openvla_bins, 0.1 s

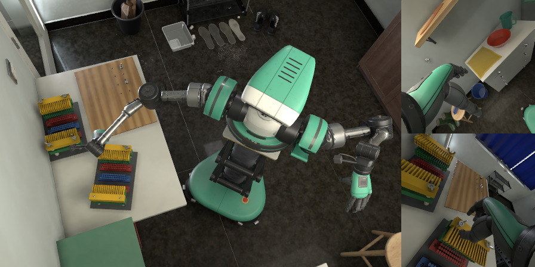R -482 48 1699, -7 41 91, -8 -91 41, 27, tips 15 18 125, 15 76 125, 6 44 74, -10 40 66, -22 39 60. L 555 235 1348, -8 42 91, -7 -91 41, 96, tips 15 12 123, 21 -106 124, 4 -106 125, -13 -107 122, -28 -104 102. Base. Camera 1766, 7 -41 -91

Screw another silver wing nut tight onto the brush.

128 128 128 129 120 110 70 128 128 128 128 128 128 128 128 128 128 128 128 128 128 128 128 128 128 128 128 128 255 128 128 128 128 128 128 128 128 128 128 128 128 128 128 128 128 128 128
